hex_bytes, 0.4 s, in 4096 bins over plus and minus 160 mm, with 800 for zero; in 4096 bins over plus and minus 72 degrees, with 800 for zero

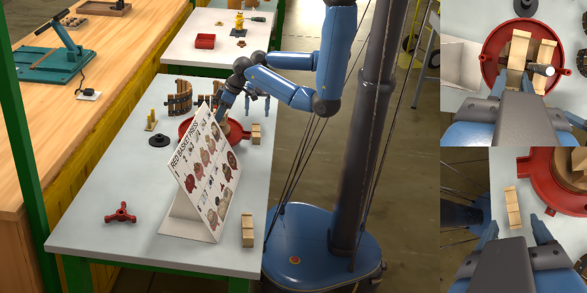R 177 914 1739, -2 84 -54, -100 0 4, 71. L 18 855 1594, -37 93 5, 15 1 99, 31. Base. Camera 1761, 2 53 85, 100 -3 0

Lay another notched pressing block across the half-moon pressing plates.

758802A217FD80E80F3FE7C18038A4800800800FFF800800800
